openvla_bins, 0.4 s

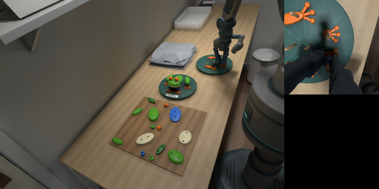R 512 -205 1137, 22 75 62, 74 28 -61, 17. Base. Camera 748, -18 -73 -66

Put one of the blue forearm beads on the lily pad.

130 134 133 128 128 128 34 128 128 128
